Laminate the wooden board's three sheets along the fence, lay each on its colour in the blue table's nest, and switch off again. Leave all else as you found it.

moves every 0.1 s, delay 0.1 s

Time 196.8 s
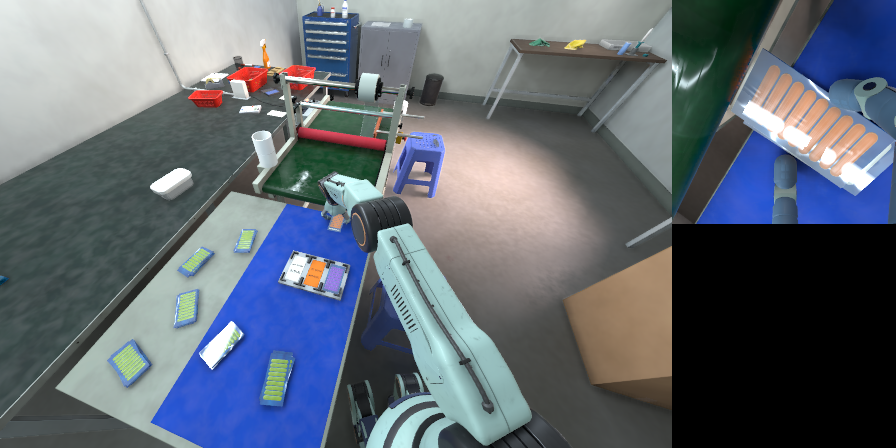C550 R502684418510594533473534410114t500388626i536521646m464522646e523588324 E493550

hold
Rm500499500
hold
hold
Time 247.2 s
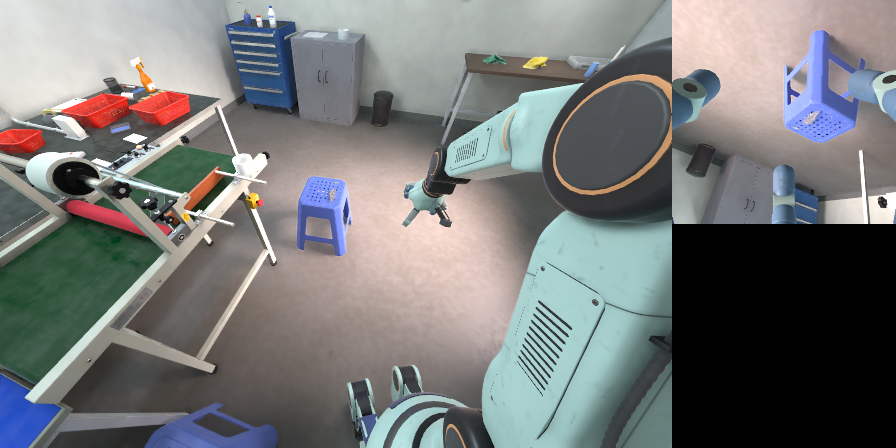C550 R563629373503593538401498513092t500446647i547527647m453527646e554517281 E493550

B526485501
B522488501
B519490500
B515491500
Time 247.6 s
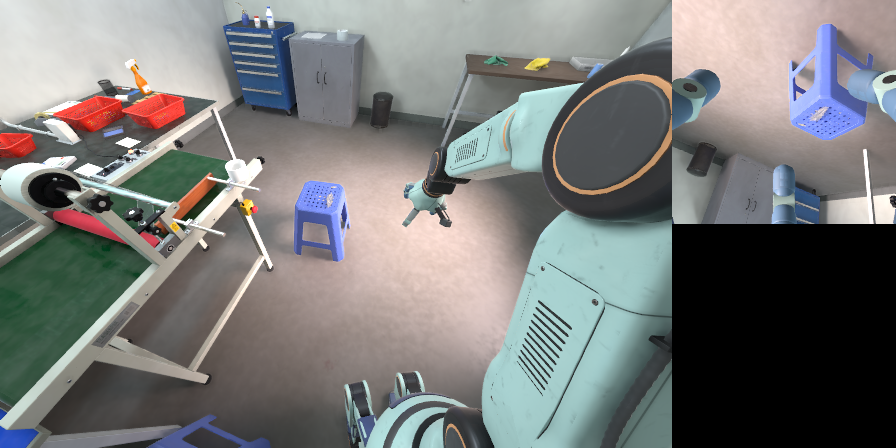C550 R563629373503593537401498513092t500446647i547527647m453527646e553518280 E493550

B510494501
B506496501
hold
hold
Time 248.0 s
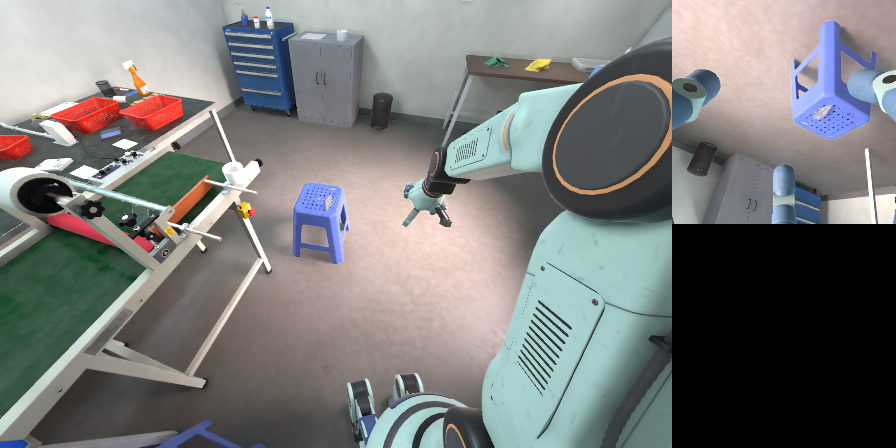C550 R563629373503593537401498513092t500446647i547527647m453527646e554518281 E493550

hold
hold
hold
hold
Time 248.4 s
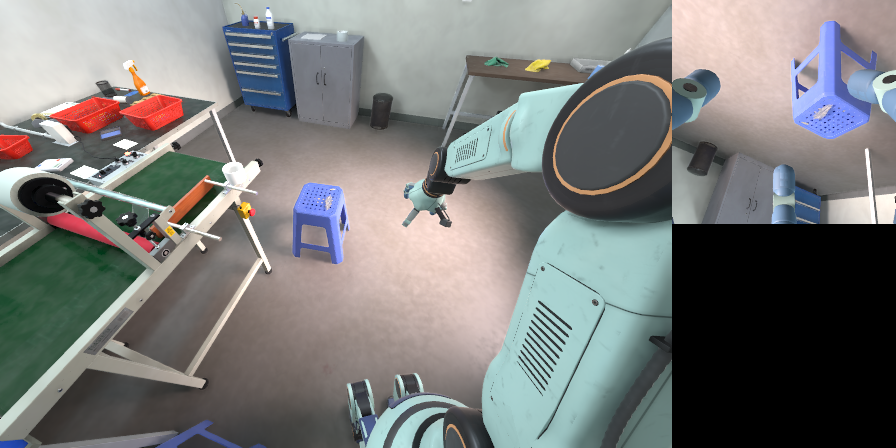C550 R563629373503593538401498513092t500446647i547527647m453527646e554517282 E493550

hold
B502499500
B504498500
B507497501
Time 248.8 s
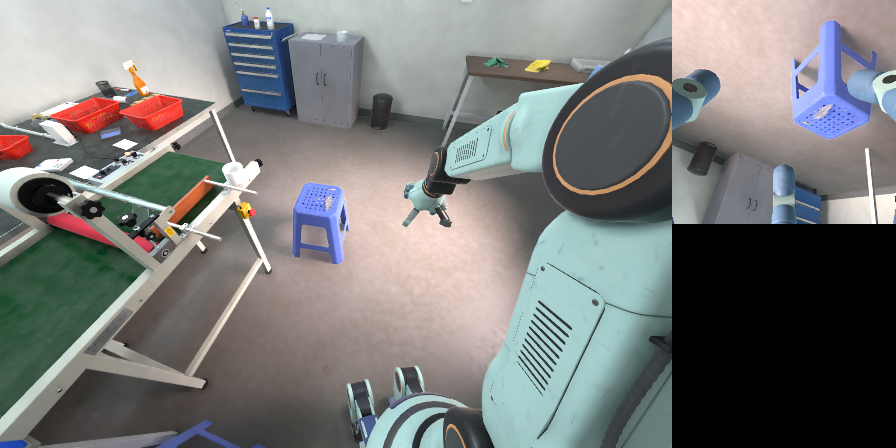C550 R563629373503593538401498513092t500446647i547527647m453527646e554517282 E493550

B511495501
B514494501
B517493501
B520491502
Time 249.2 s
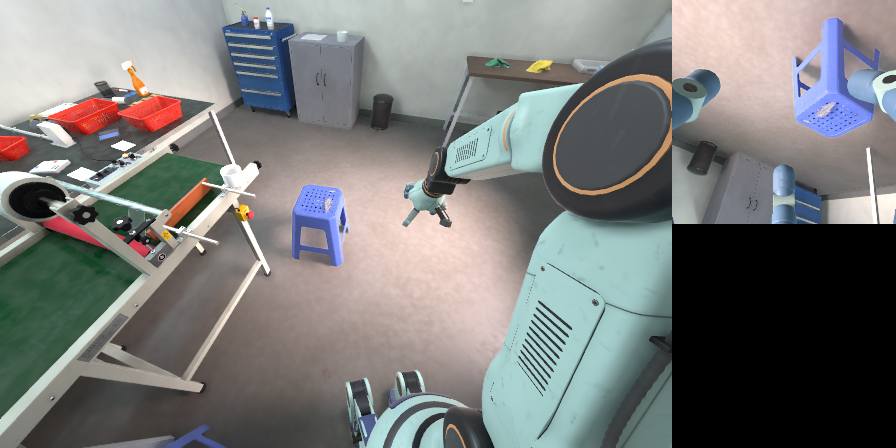C550 R563629373503593538401498513092t500446647i547527647m453527646e554517282 E493550

B523490502
B526489502
B529488502
B532486503
